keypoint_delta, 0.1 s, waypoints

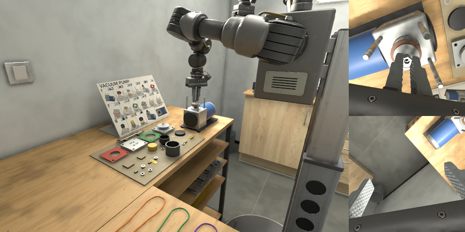R 376 -88 1179, -1 100 0, -91 -1 -41, 110. L 119 275 1044, 0 100 0, -93 0 -37, 12. Base. Camera 444, 0 34 94, 100 0 0

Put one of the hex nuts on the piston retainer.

R500500500 L500507501504500501496500497 B500500500
